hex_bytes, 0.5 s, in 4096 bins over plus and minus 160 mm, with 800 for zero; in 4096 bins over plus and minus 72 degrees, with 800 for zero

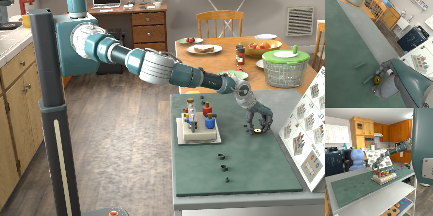R 324 720 1566, 0 100 0, 89 0 45, 36, tips 15 21 124, 24 73 126, 6 72 125, -10 40 66, -22 39 59. Base. Camera 1548, -2 36 93, 100 5 0

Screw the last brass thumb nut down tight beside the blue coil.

800800800800800800C787F98657F77FE77180A806791801800800800800800800800800800
